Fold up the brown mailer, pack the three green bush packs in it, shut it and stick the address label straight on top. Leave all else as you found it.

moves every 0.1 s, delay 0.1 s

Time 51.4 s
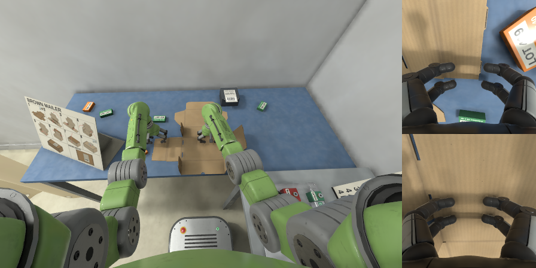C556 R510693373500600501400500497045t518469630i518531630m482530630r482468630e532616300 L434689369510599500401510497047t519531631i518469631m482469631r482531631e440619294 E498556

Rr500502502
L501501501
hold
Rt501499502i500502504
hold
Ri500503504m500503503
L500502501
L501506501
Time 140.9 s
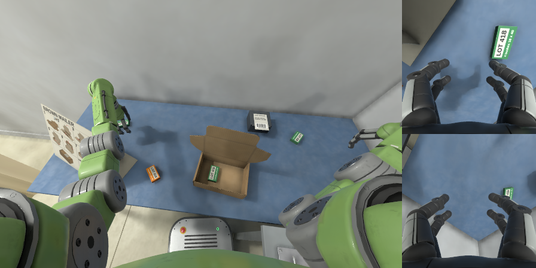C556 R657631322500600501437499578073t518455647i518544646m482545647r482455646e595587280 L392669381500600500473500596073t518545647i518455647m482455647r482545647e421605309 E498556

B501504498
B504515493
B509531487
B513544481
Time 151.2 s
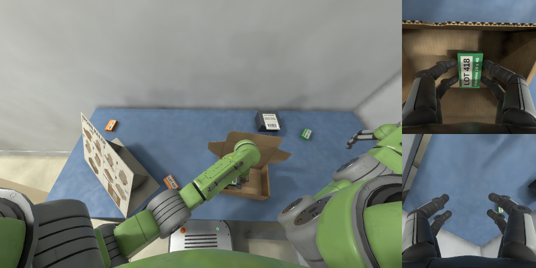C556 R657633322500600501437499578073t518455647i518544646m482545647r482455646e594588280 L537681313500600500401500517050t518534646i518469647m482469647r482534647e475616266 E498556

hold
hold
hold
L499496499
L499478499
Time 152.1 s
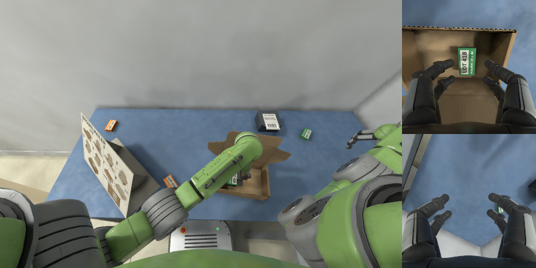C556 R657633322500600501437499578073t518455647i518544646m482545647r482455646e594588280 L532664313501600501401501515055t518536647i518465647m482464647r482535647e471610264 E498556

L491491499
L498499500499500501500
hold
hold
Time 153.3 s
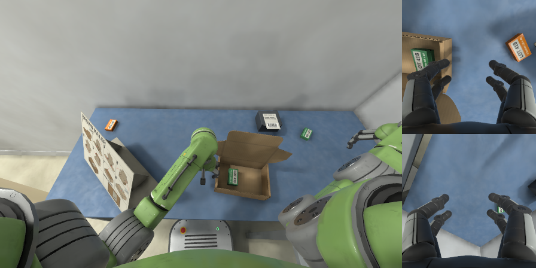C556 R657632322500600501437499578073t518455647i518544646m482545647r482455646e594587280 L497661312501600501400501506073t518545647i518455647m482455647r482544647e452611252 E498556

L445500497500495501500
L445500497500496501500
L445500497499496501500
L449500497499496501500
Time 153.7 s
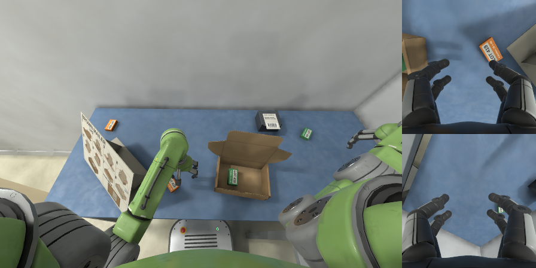C556 R657632322500600501437499578073t518455647i518544646m482545647r482455646e594587280 L475661311501600500400501499074t518545647i518455647m482455647r482544647e446612242 E498556

L467500498500497501500
hold
L497500499
hold
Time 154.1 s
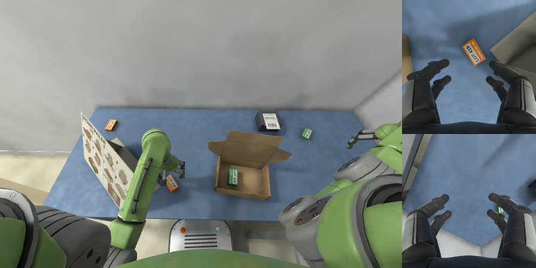C556 R657632322500600501437499578073t518455647i518544646m482545647r482455646e594587281 L464661311501600500400501496074t518545647i518455647m482455647r482544647e445612237 E498556

B501500500
B508497498
B520491494
B533484490
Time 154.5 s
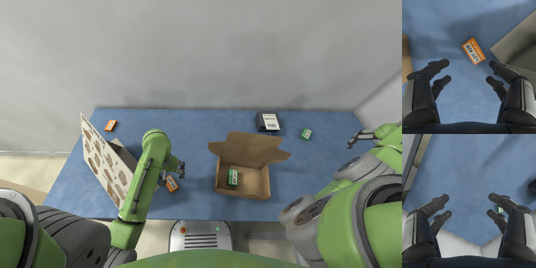C556 R657631323500600501437499578073t518455647i518544646m482545647r482455646e594587281 L464661311500600501400500496074t518545647i518455647m482455647r482544647e446612237 E498556

B543480487
B546478486
B543480487
L499499499 B534484490
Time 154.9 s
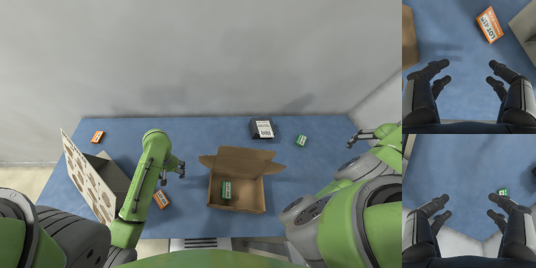C556 R657632322500600501437500578073t518455647i518544646m482545647r482455646e593587278 L464662310500600500400500496074t518545647i518455647m482455647r482544647e444612233 E498556

B521491494
hold
hold
hold
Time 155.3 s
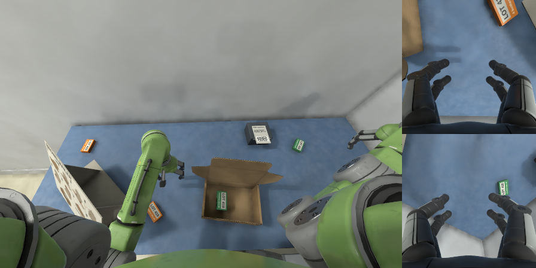C556 R656632320500600501437499578073t518455647i518544646m482545647r482455646e593587278 L463661309500600500400500496074t518545647i518455647m482455647r482544647e444611234 E498556

hold
hold
hold
hold
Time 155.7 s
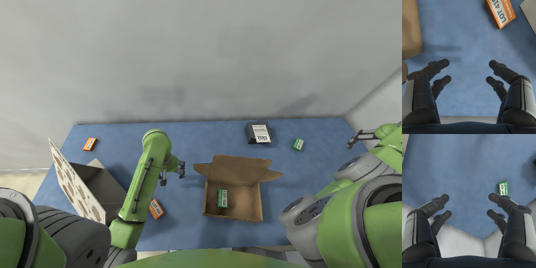C556 R657632322500600501437499578073t518455647i518544646m482545647r482455646e595587281 L464661311500600500400500496074t518545647i518455647m482455647r482544647e446612237 E498556

hold
hold
hold
R491514515500497500500
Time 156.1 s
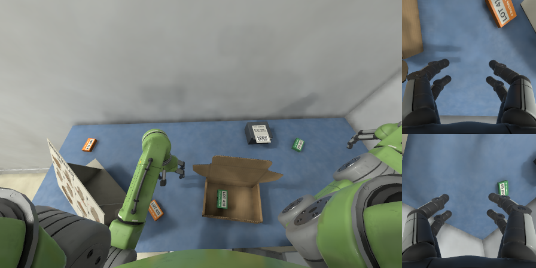C556 R657632322500600501437499578073t518455647i518544646m482545647r482455646e594587280 L464661311500600500400500496074t518545647i518455647m482455647r482544647e445612237 E498556

R484530532500494500500
R479538540499492500500 L500500501
R479536540500492499500
R479535539501493499500
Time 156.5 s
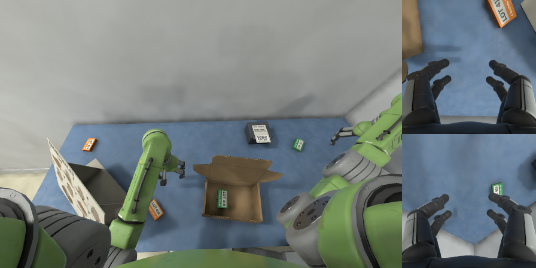C556 R651644334500600500431500572073t518455647i518544646m482545647r482455646e592592285 L464661311500600500400500496074t518545647i518455647m482455647r482544647e445612237 E498556

R478535537501493500500
R479535537500492500500
R479536538500492499500
R479536539501492499500
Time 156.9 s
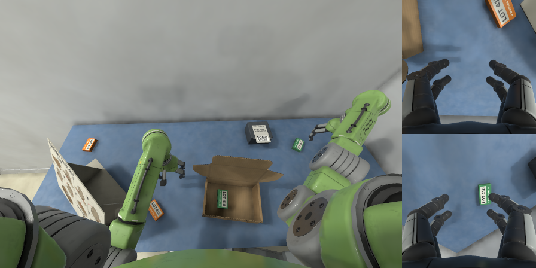C556 R643659350499600499424500564073t518455647i518544646m482545647r482455646e590598294 L464661311500600500400500496074t518545647i518455647m482455647r482544647e445612237 E498556

R480533536501493499500
R487521523
R494507508501498499500
hold
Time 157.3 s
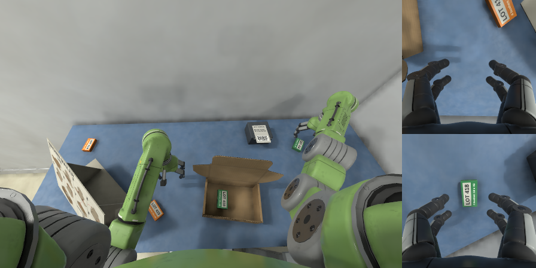C556 R637670362500600499419501559073t518455647i518544646m482545647r482455646e589599302 L464661310500600500400500496074t518545647i518455647m482455647r482544647e445612236 E498556

hold
R500498499501500500500
hold
L499500501
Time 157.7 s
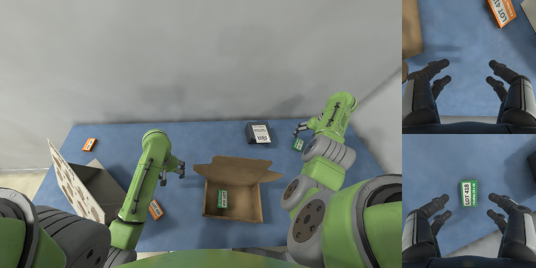C556 R637670362500600500419500558073t518455647i518544646m482545647r482455646e589600302 L464661311500600500400500496074t518545647i518455647m482455647r482544647e445612237 E498556

hold
hold
hold
R498509498t500502499i500497500m500497499r500503500
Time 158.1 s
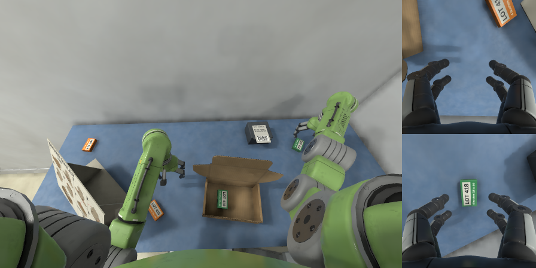C556 R637670362500600500419500558073t518455647i518544646m482545647r482455646e589600302 L464661311500600500400500496074t518545647i518455647m482455647r482544647e445612237 E498556

R498520498t500504499i500495500m500495499r500505500
R498526497500499500500t500505500i500495500m500495500r500505500
R499525498t500505500i500495500m500495500r500505500 L500500500
R499526498t500505500i500495500m500495500r500505500
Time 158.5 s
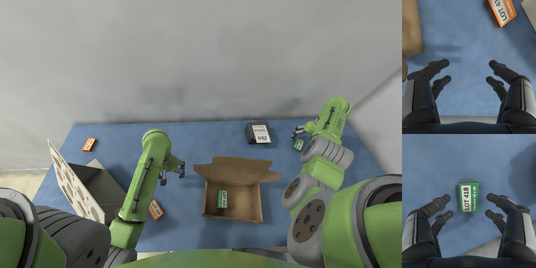C556 R636679362500600500418500557065t518460646i518540646m482540646r482459646e589602302 L464661311500600500400500496074t518545647i518455647m482455647r482544647e445612237 E498556

R499523499t500505500i500495500m500495500r500505500
R499515499t500505500i500495500m500495500r500505500
Rt500505500i500495500m500495500r500505500
R499499499t500505500i500495500m500495500r500505500
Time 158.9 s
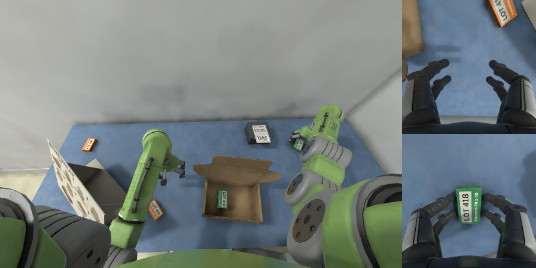C556 R636687362500600500418500557053t518466647i518535646m482535646r482465646e590604303 L464661311500600500400500496074t518545647i518455647m482455647r482544647e445612237 E498556

Rt500505500i500495500m500495500r500505500
Rt500505500i500495500m500496500r500505500
Rt500505500i500495500m500496500r500505500
Rt500505500i500495500m500496500r500505500
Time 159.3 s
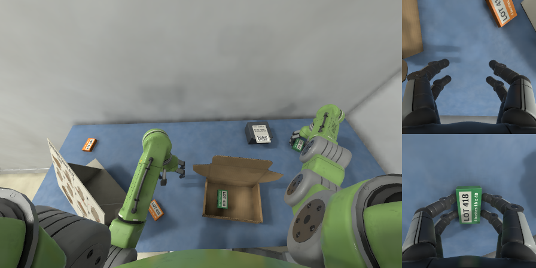C556 R636687362500600500418500557042t518471647i518530646m482530646r482470646e590604303 L464661311500600500400500496074t518545647i518455647m482455647r482544647e446612237 E498556

Rt500499500i500501500m500501500r500505500
Rt500504499i500494499m500495499r500505499
Rt500511497i500484496m500485496r500514496
Rt500518494i500475492m500475492r500523492
Rt500518494i500474491m500475492r500525491
hold
Rr500524492
hold
R499497500
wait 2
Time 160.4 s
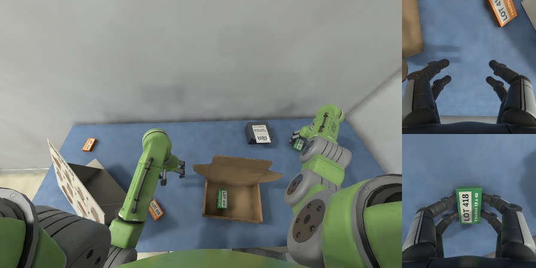C556 R636687362500600500418500557038t518474646i518528646m482528646r482473646e590604303 L464661311500600500400500496074t518545647i518455647m482455647r482544647e445612237 E498556

hold
R499481498
R499465498
R499456499
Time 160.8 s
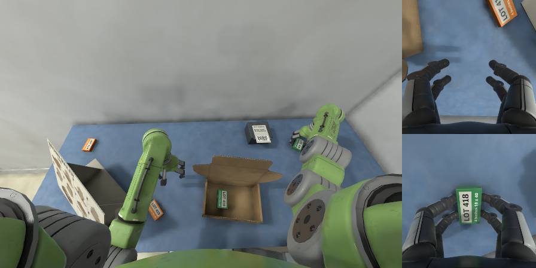C556 R636685362500600500418500557038t518474646i518528646m482528646r482473646e589604303 L464661311500600500400500496074t518545647i518455647m482455647r482544647e445612237 E498556

R499456499
R499455499
R499460499
R499474499
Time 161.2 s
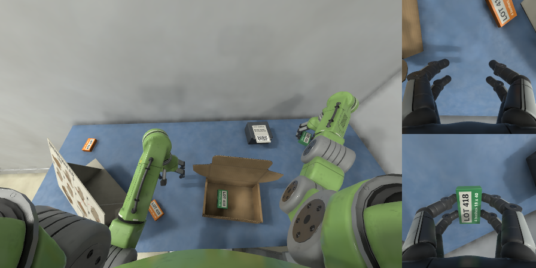C556 R636667362500600500418500557038t518474646i518528646m482528646r482473646e588600301 L464661311500600500400500496074t518545647i518455647m482455647r482544647e445612237 E498556

R499488499
hold
hold
hold
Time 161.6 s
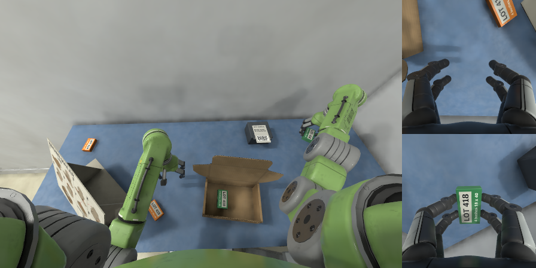C556 R636661362500600500418500557038t518474646i518528646m482528646r482473646e588597301 L464661311500600500400500496074t518545647i518455647m482455647r482544647e445612237 E498556

B495499499
B485496496
B474494493
B463491491
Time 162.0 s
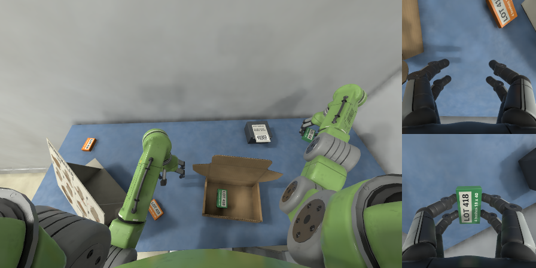C556 R637661361500600499418500557038t518474646i518528646m482528646r482473646e589596299 L465662310500600500400500496074t518545647i518455647m482455647r482544647e446612235 E498556

B454489488
B445487486
B440487484
B435486484
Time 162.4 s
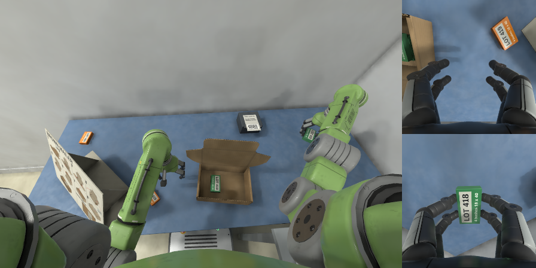C556 R637661361500600500418500557038t518474646i518528646m482528646r482473646e588597300 L464661310500600500400500496074t518545647i518455647m482455647r482544647e445612236 E498556

B432485483
R498498499 B432485483
B432485482
B435486483
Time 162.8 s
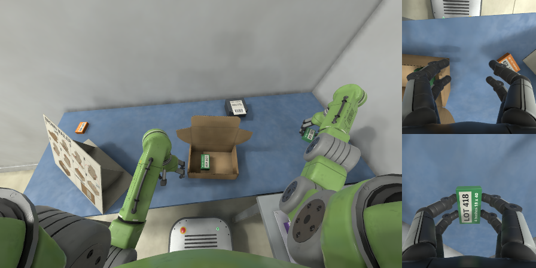C556 R636661362500600500418500557038t518474646i518528646m482528646r482473646e589597297 L464661311500600500400500496074t518545647i518455647m482455647r482544647e446612234 E498556

B440487484
B447488486
B455489488
B464492491
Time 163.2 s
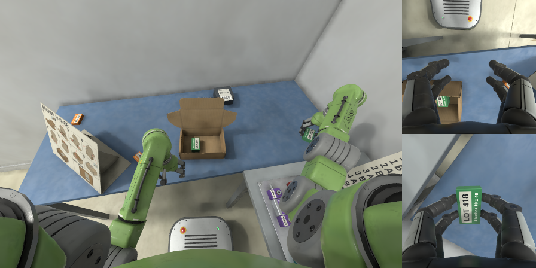C556 R636661362500600500418500557038t518474646i518528646m482528646r482473646e587597303 L464661312500600500400500496074t518545647i518455647m482455647r482544647e445612238 E498556

B475494494
B486497497
hold
hold
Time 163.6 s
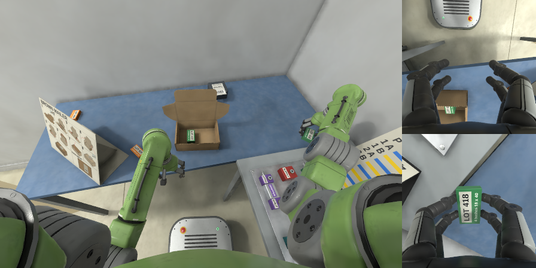C556 R636661363500600501418500557038t518474646i518528646m482528646r482473646e587597303 L464661312500600501400500496074t518545647i518455647m482455647r482544647e445612239 E498556

hold
hold
hold
hold
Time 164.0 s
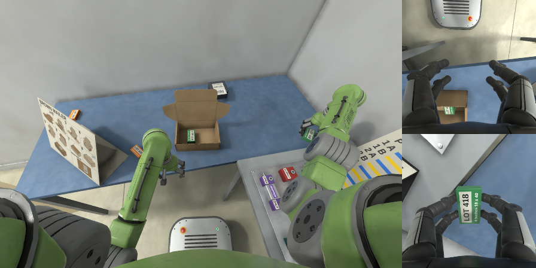C556 R636662362500600500418500557038t518474646i518528646m482528646r482473646e588597300 L464662311500600500400500496074t518545647i518455647m482455647r482544647e446612236 E498556

hold
hold
hold
hold
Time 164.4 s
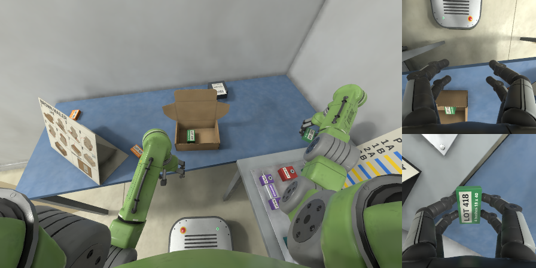C556 R636661362500600500418500557038t518474646i518528646m482528646r482473646e588597302 L464661311500600500400500496074t518545647i518455647m482455647r482544647e445612237 E498556

R476498501500497500500 L498491510503507498500t500498500i500502500m500502500r500498500e502506507
R454498502500494500500e486507496 L497483520506513495500t500493500i500508500m500508500r500493500e505513514
R442499503500492500500 L496479526508516494500t500489500i500512500m500512500r500488500e505512518
R441497504500492499500e467514490 L495479527508517494500t500488500i500512500m500512500r500488500e503504511
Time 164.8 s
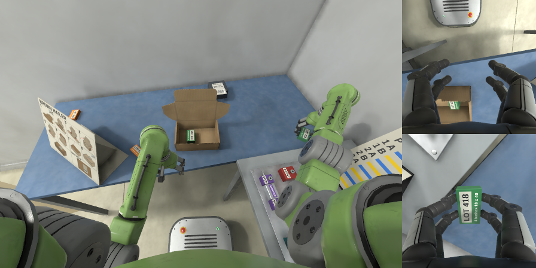C556 R627661363500600500416500554038t518474646i518528646m482528646r482473646e582598300 L464658315503600504400503505070t518543647i518457647m482457647r482543647e446614239 E498556

R441499504500492500500 L496479527508517494500t500488500i500512500m500512500r500488500e503500518
R442499504500492501500 L497479527507517494500t500487500i500512500m500512500r500488500e503501521
R443499504499492501500 L497479527508517494500t500486500i500512500m500513500r500487500e501501523
R443499504499492501500 L497479526508516494500t500493500i500511500m500511500r500489500e500500523
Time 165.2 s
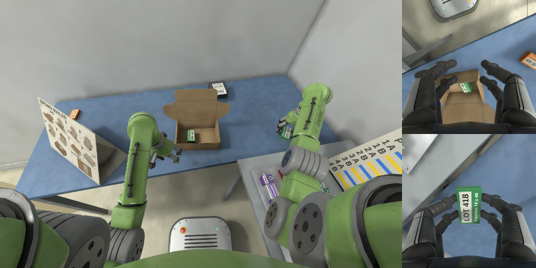C556 R605661365501600501410500544038t518474646i518528646m482528646r482473646e570604295 L464649327514598512405510530040t518527647i518471647m482472647r482528647e448615247 E498556

R442499504500492501500 L497480526508516494500t500494500i500506500m500506500r500494500
R442499504500492501500 L496480526508516494500t500497499i500502499m500502499r500497499
R442498504500492500500 L496479527508517494500t500493498i500506498m500507498r500493498
R442498504499492500500 L496478527508517494500t500499500i500502500m500502500r500499500
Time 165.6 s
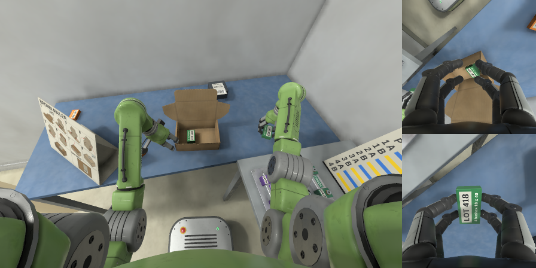C556 R581661367500600501406500534038t518474646i518528646m482528646r482473646e559606292 L463641339526595518416513553021t518518647i518481647m482481647r482519647e447614257 E498556

R442499504499492501500 L497479527508516494500t500501500
R443500504500492501500 L497479527509516494500m500498501r500502501
R444499504500492501500 L497479527509516494500
R444498504500492501500 L497479526508516495500
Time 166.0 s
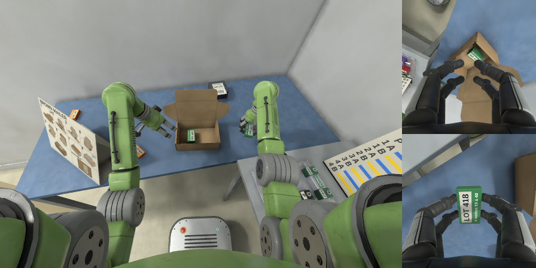C556 R558661369501600500403501523038t518474646i518528646m482528646r482473646e551606292 L462632351539590520433513573018t518517647i518483647m482483647r482517647e445610269 E498556

R444498504500492501500 L497479526508516495500
R444499504500492500500 L497479527508516494500
R444499504500492500500 L497479527509516494500
R444499504500492501500 L497479527509517494500
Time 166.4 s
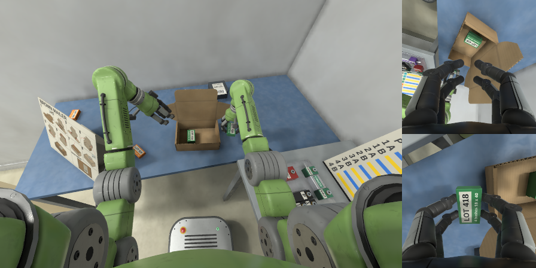C556 R535661371501600500401501512038t518474646i518528646m482528646r482473646e542604294 L461624362550584519453509588019t518517646i518483647m482483647r482517647e441605282 E498556

R444498504500492501500 L497479527508516494500
R446502503500493501500 L498480525507515494500
R455516503501494501500 L499487515505509496500
R467532502501495501500 L500495504503503499500
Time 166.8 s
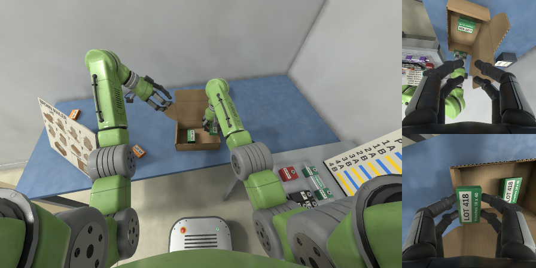C556 R511662373501600499400501501038t518474646i518528646m482528646r482473646e532602298 L461615374562578514476502597019t518517646i518483647m482483647r482517647e437597295 E498556

R483545499
R495548498
R502536498e500518502 Le500500501
R502518499
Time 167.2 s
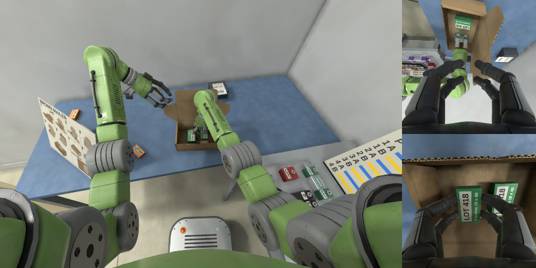C556 R502679373500600499400500496038t518474646i518528646m482528646r482473646e528607301 L461614375563577514479500598019t518517646i518483647m482483647r482517647e437596297 E498556

R502508500
R501507499
R501505498
hold
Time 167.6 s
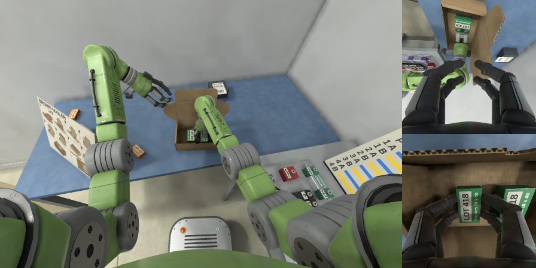C556 R502684373500600500400500496038t518473646i518528646m482528646r482473646e528610301 L460613375563577514478500598019t518517646i518483647m482483647r482517647e437595296 E498556

L500499499
hold
R500500499t500513496i500481494m500482495r500518495
Rt500504499i500493499m500494499r500506499
Rt500499500i500501500m500501500r500499500
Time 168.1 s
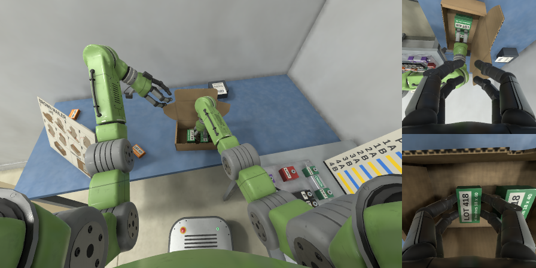C556 R502685373500600500400500496039t518473646i518528646m482528646r482473646e528610301 L460613375563577514478500598019t518517646i518483647m482483647r482517647e437595297 E498556

Rt500499500i500501500m500501500r500499500
Rt500499500i500502500m500502500r500499500
Rt500498500i500502500m500502500r500498500
Rt500494500i500506500m500506500r500494500
Rt500493500i500508500m500508500r500493500
Rt500495500i500508500m500509500r500495500
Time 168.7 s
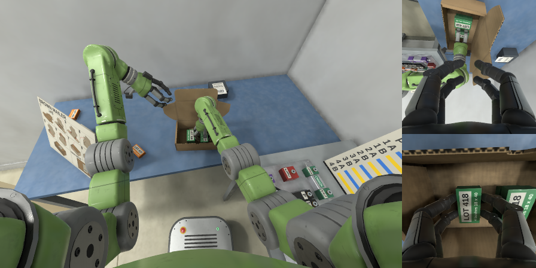C556 R502685373500600500400500496045t518469646i518530647m482530646r482469646e528610301 L460613375563577514478500598019t518517646i518483647m482483647r482517647e437595297 E498556

Ri500507500m500508500
hold
hold
R500495499m500502501
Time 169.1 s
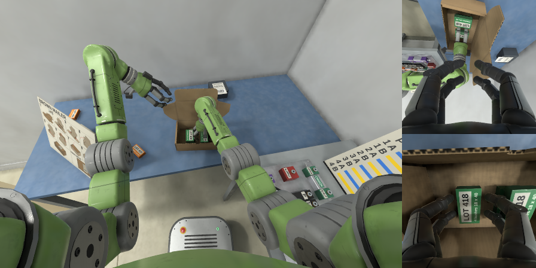C556 R502685373500600500400500496057t518464646i518538647m482539646r482465646e528610301 L460613375563577514478500598019t518517646i518483647m482483647r482517647e437595297 E498556

R500477499
R501457499500499500500i500501500m500500501
R504448497501497501500i500498500m500497500
R507451496502495502500i500497500m500495500
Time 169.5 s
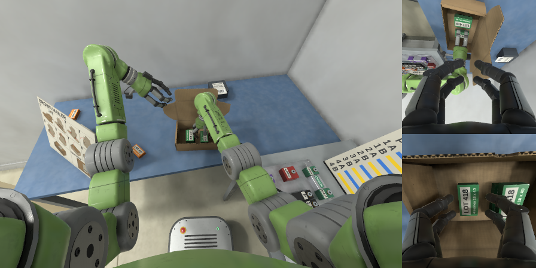C556 R502676373500600501400500496059t518464646i518539647m482541647r482465646e528607300 L460613375563577514478500598019t518517646i518483647m482483647r482517647e437595296 E498556

R507469496501496501500
R504488498i500498500
hold
Ri500499500
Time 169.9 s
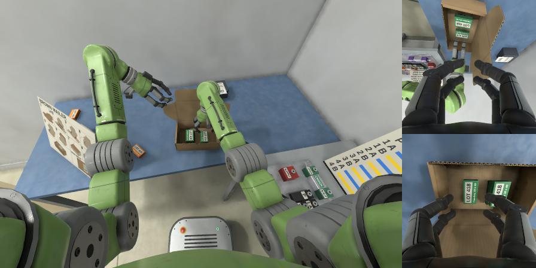C556 R504663373498600503400498491056t518464646i518537647m482536647r482465646e530603298 L460613375563577514478500598019t518517646i518483647m482483647r482517647e437595297 E498556

hold
hold
R502499498
hold
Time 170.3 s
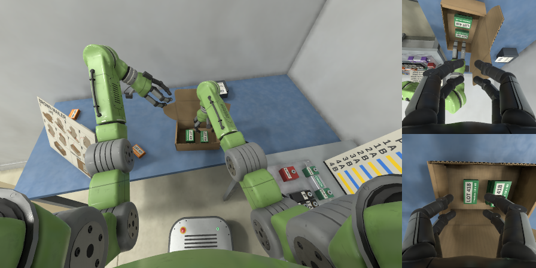C556 R504663373498600502400499491056t518464646i518536647m482536647r482465646e530603298 L460613375563577514478500598019t518517646i518483647m482483647r482517647e437595296 E498556

R502500498
hold
hold
hold
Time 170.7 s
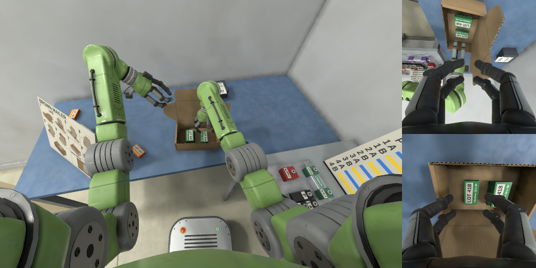C556 R504663372498600502400499491056t518464646i518536647m482536647r482465646e530603298 L460613375563577514478500598019t518517646i518483647m482483647r482517647e437595297 E498556

R509491496503493503500t500505500i500495500m500494499r500505500e507498492
R517484493506487505500t500510500i500489500m500489499r500510500e515502483
R521484491507484506500t500512500i500488500m500488500r500512500e517507480
R521490490506484506500t500512500i500488500m500488500r500512500e516511482
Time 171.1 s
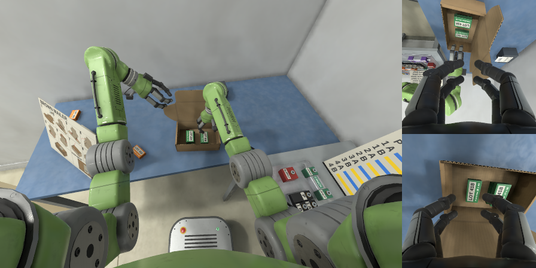C556 R509661371493600507402495479043t518471647i518530647m482529646r482470647e534605293 L460615375563577514478500598019t518517646i518483647m482483647r482517647e437596296 E498556

R521491492506484506500t500505500i500495500m500496500r500505500e516511483 Le500499502
R520493493507484506500t500505499i500492498m500492498r500508498
R520494494507484506500t500502500i500498500m500498500r500502500
R520494494506484506500i500497500m500498500r500502500
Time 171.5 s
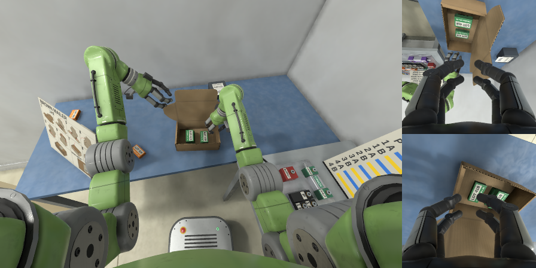C556 R516657368482597514411490456025t518480646i518521646m482520646r482480646e540609285 L460614375563577514478500598019t518517646i518483647m482483647r482517647e437596297 E498556

R520494496506484506500t500507498i500490497m500490497r500509497
R520494498507484506500t500501500i500499500m500499500r500501500
R521494500507484506500t500503499i500496499m500496499r500504499
R520494502506484506500t500507498i500490497m500490497r500510497
